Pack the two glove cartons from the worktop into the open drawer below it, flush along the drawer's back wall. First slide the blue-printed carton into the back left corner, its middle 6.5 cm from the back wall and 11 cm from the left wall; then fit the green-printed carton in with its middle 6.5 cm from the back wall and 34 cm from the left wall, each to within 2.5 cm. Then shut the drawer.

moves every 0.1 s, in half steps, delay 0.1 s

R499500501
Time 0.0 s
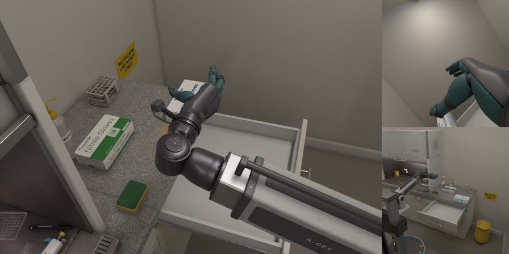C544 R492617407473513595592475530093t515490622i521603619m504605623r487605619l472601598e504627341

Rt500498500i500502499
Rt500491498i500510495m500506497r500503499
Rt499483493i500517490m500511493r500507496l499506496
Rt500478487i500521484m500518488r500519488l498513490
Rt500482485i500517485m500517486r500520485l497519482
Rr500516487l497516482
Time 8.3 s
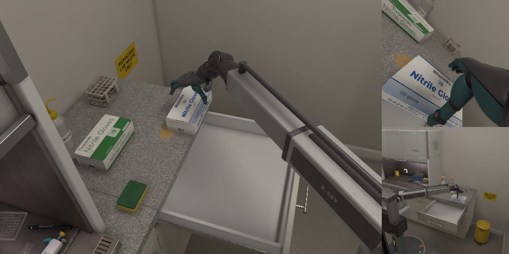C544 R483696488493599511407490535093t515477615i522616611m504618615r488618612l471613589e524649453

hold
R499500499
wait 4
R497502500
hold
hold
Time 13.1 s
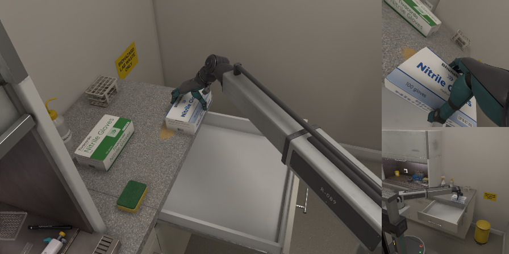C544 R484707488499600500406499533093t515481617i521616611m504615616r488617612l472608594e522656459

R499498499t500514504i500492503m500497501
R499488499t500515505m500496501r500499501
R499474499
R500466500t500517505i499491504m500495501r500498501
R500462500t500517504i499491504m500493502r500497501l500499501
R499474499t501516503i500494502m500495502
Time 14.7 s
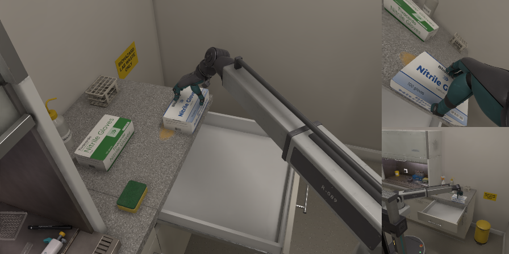C544 R484699488499600500406499533087t515497622i521600620m504599623r488601620l472590604e522649459

Rt500506500r500490500l500502500
Rt500509500i500496501m500495500r500495500l500501500
Rt500507500i500496501m500496500r500495500l500498501
Rt500503500i500495501m500496500
Rt500502500i500495501
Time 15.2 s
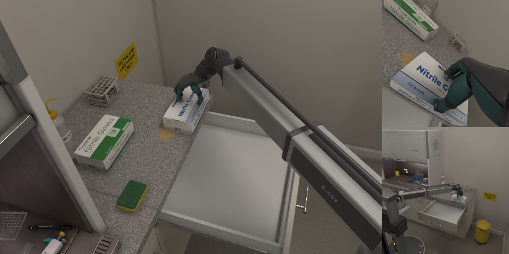C544 R484699488499600500406499533067t515507622i521591622m504587623r488588619l472588605e522649459

Rt500502500i500495501
Rt500505500m500498500
Rt500510499i500496500m500497499
R494496500t500500501i500504499m500505499r500507500l500506498
R489490503t499480500i500516496m499521497r500520497l500517492
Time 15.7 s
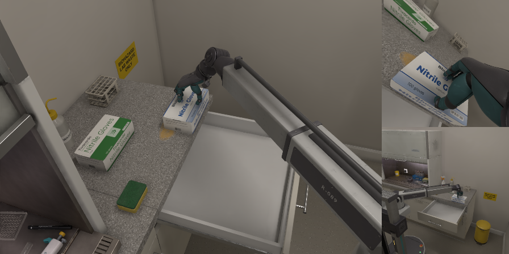C544 R484699488499600500406499533056t515513622i521584623m505584623r488586619l472586605e522649459

R486488503t499465495i500530489m500528495r500524495l500524486
R486490503t500469493i500523490m500522495r500523493
R492494500t500481493i500516492m500516494r500515494
Rl500504496
R499500499
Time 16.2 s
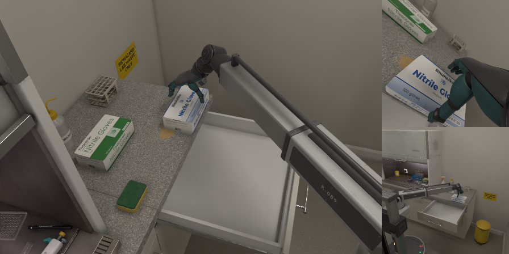C544 R481697488499600500406499533093t515479617i521613613m504613617r488616613l472611591e519647460

hold
hold
R497518500
R497534500
R497540500
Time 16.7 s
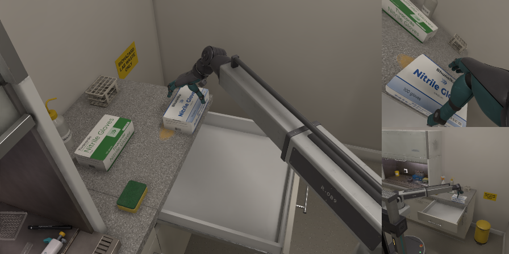C544 R481700488499600500406499533093t515476616i521616611m504618615r488618611l472613590e519649460

R499534499
R499520499
R499506499
hold
Rt500504501i500495503m500497502r500497502l500496503
Rt500507503i500491505m500493505r500493505l500493506
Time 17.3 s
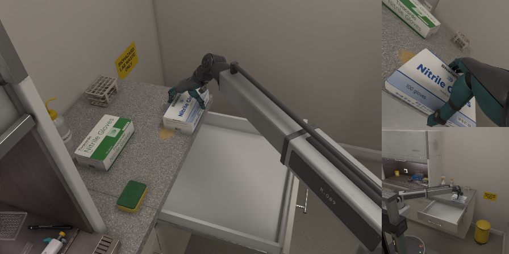C544 R481706488499600500406499533093t515476616i521617611m504618615r488618611l472613590e519655460

Rt500509504i500499500m500490506r500490506l500491507
Rt501500500m500489506r500493504l500491506
Rt501505502i500496502m500501499r500498501l500498501
Rt500516505i500491504m500500498r500497501
Rt499524507i500488505m500497499r500496501
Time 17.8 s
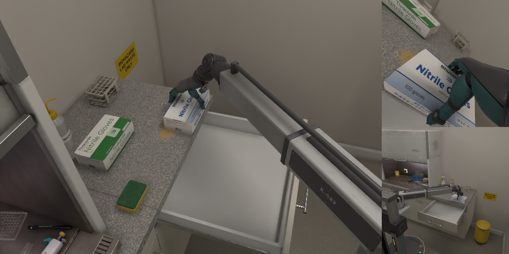C544 R481705488498600500406498533093t516478616i521614613m504613619r488614615l472603597e519655460

Rt498524506i500487505m500494501r500495502
Rt498524506i500485506m500492503r500496502l500499501
Rm500493502r501497501
Ri500486505
Rr501496502
Rt500524505r500498501
R499492499
R500472497r500496502
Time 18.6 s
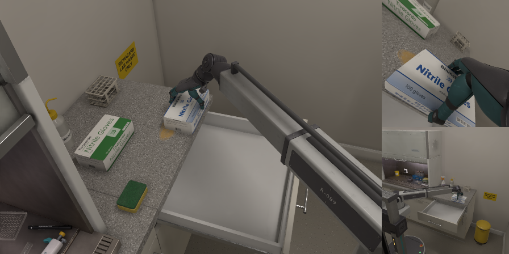C544 R481705488498600500406498533093t515481618i521612614m504612619r488613615l472603597e519655459

R505460480
R518464451
R529474421
R537486404t499523505r500495502
R541494394
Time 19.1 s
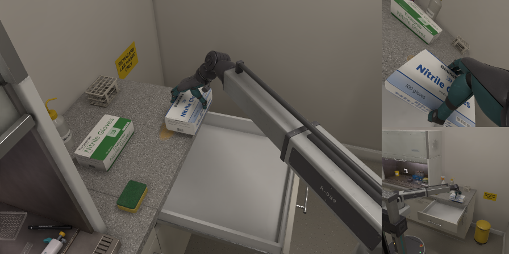C544 R485699479499600500406499533093t515482618i521612614m504612619r488613615l472603597e523648450

R542498392
R541498394
R540498392
R534502393
R527512391
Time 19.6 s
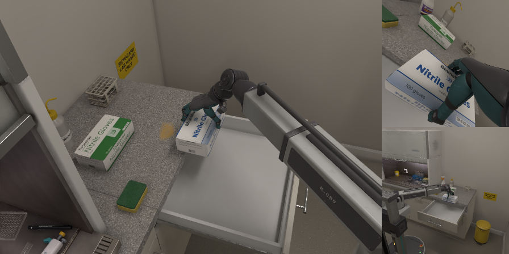C544 R496698451499600501406498533093t515482618i521612614m504612619r488613616l472603597e535648422

R513528395
R492544400
R477556408t498523505m501493502
R470560412
R471566419
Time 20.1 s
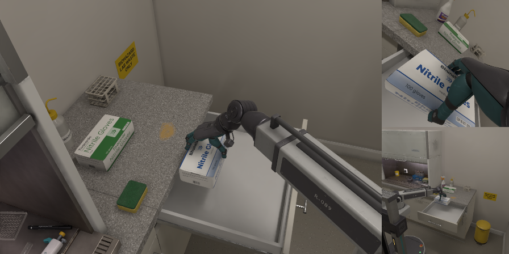C544 R497707423499600500406499533093t515482618i521612614m504612619r488613616l472603597e538656396

R476576434500500500500
R484584458
R492586482
R496580496
R497570500
